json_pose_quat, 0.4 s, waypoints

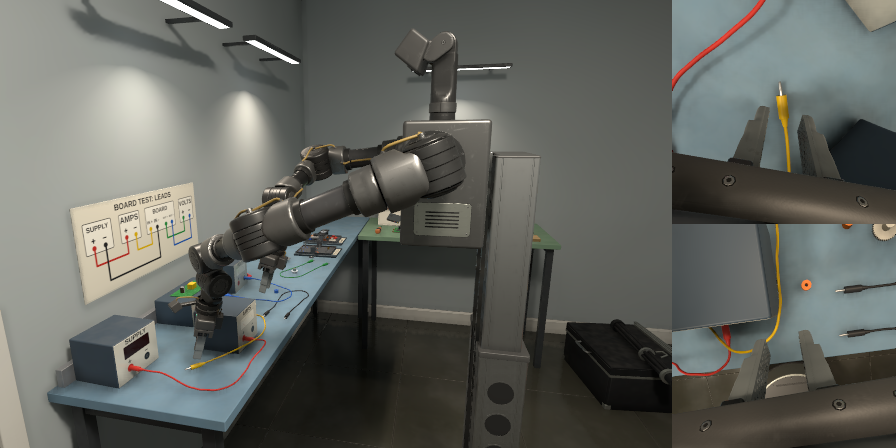R 564 -60 158, 29 2 -96, 7 -100 0, 30. L 668 167 54, 27 7 -96, 47 -88 7, 30. Base. Camera 75 1040 630, 22 -95 -22, -97 -23 -1
{"right": {"position": [0.564, -0.060, 0.158], "rotation": [0.006, -0.989, -0.032, -0.147], "gripper": 0.030}, "left": {"position": [0.668, 0.167, 0.054], "rotation": [0.001, -0.959, -0.246, -0.141], "gripper": 0.030}, "base": [0.000, 0.000, 0.000]}

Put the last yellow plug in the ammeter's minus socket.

{"right": {"position": [0.564, -0.061, 0.158]}, "left": {"position": [0.674, 0.167, 0.016], "rotation": [0.031, -0.968, -0.205, -0.144]}}
